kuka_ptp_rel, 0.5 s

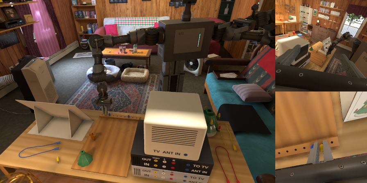R joints 72 93 -124 98 -30 -8 -70, 253 -654 817, 14 -5 -99, -34 -94 -1, 12. L joints 78 54 -35 138 -41 15 -65, 382 97 1391, 12 -98 -14, -99 -12 0, 110. Torso joints 816. Camera 1217 -547 1600, -83 13 -54, 17 98 -3

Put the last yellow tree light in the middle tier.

R: PTP_REL {A1 1.93, A2 -0.08, A3 9.91, A4 15.61, A5 -13.38, A6 -8.37, A7 -0.35}
R: GRIP(7.8)
L: PTP_REL {A1 0.04, A2 -0.20, A3 -0.14, A4 -0.20, A5 -0.12, A6 -0.04, A7 -0.14}
